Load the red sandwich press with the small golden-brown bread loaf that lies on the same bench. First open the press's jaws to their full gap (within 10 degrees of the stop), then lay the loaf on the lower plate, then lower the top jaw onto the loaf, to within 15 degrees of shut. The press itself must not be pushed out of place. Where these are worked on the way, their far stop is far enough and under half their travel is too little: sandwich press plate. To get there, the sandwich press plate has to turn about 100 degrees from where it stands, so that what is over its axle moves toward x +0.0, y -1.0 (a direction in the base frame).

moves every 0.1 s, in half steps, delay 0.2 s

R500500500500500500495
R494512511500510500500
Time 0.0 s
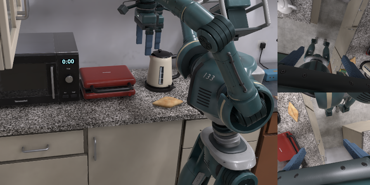C526 R521614607499600500524500403110e559579669 L510597539500600500475500597110e559565488

R484528527503524500492
R475546544504540502500
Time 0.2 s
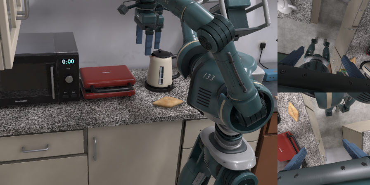C526 R521615607499600500523501403105e559579669 L510597539500600500475500597110e559565488

R467558553505554503493
R467560556507562505500
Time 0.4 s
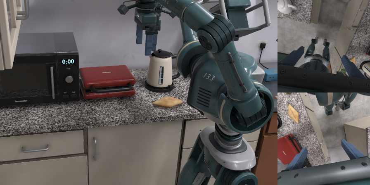C526 R518620612499600502507502400099e559583672 L510597539500600500475500597110e559565488

R467558556508566506495
R470556553507568507500
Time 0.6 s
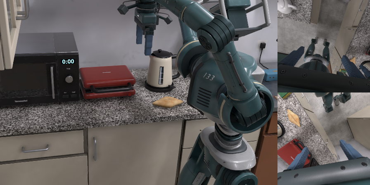C526 R515625617499600504489504401092e559585674 L510597539500600500475500597110e559565488

R471554549507568507494e512518513
R470550548508568509500e512508508
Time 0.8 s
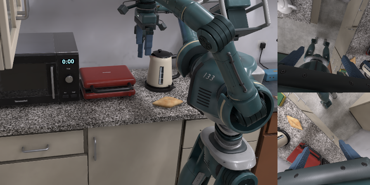C526 R512632623498600507464506407087e560589676 L510597539500600500475500597110e559565488

R473548548506568510495e512506505
R472548546505568512500
